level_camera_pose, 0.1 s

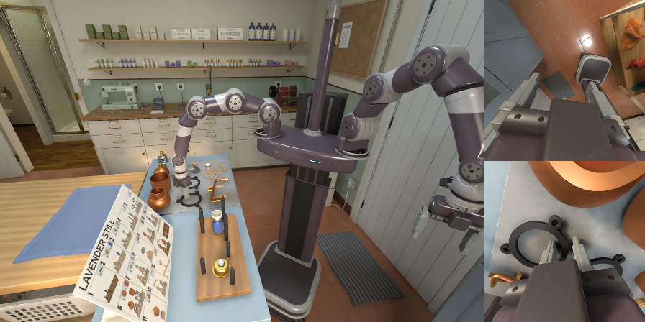R -303 724 940, 0 100 0, -81 0 58, 33. L 541 469 418, 0 100 0, -86 0 50, 94. Base. Camera 1585, 0 48 88, 100 -1 0
R424681485500600500419500558033 L635617355500600500414500550094 B500500500

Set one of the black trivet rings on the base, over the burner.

R424681485500600500419500558000
